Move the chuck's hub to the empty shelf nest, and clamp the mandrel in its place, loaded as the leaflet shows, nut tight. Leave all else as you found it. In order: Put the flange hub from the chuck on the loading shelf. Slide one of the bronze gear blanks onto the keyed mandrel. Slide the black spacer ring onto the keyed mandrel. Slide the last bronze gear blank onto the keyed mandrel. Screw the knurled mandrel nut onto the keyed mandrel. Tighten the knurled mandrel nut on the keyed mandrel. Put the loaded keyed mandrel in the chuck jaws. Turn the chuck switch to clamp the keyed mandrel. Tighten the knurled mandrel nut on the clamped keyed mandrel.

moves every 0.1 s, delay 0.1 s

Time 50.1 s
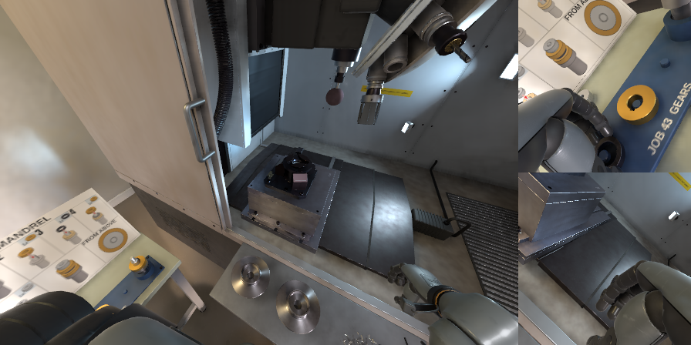C540 R597639287500600500536500593030t517523624i526570625m506570624r485571621e606591175 L355692271500600500558500419036t517480623i526428624m506428624r487460564e434608203 E520540

Lr500500497
Lr500500497
hold
Lr500500497
L500494500
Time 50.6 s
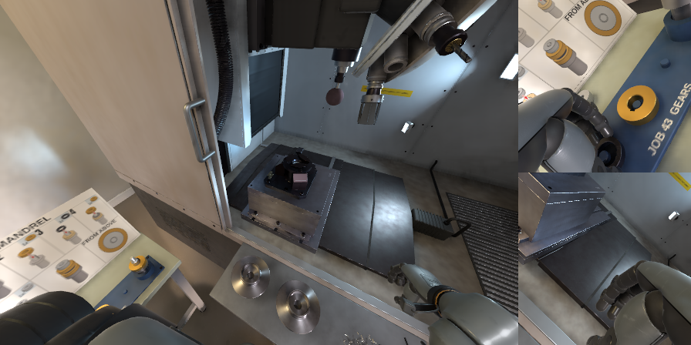C540 R597639287500600500536500593030t517523624i526570625m506570624r485571621e606591175 L355692271500600500558500419035t517480623i526429624m506428625r487460560e434608203 E520540

L500484500500501500500
L500472502500505500500r500499498
L502463504500512500500
L505461510500516500500
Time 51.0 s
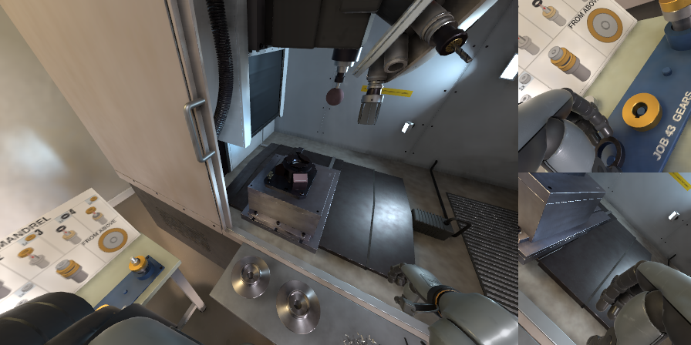C540 R597639287500600500536500593030t517523624i526570625m506570624r485571621e606591175 L355685271500600500555500417035t517480623i526429624m506428625r487460558e434605200 E520540

L509462516500517500500r500498499
L512465523500518500500
L515470528500518499500e481487499
L517475532500518499500
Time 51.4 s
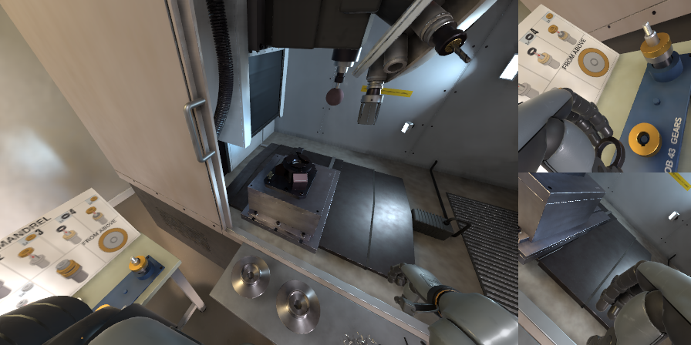C540 R597639287500600500536500593030t517523624i526570625m506570624r485571621e606591175 L360667280499600500529500404035t517480623i526429624m506428625r486457556e424594194 E520540

L518480535500518499500
L519485536500517499500e486509515
L520489537500517500500e494522522
L521492538500518500500e492521525
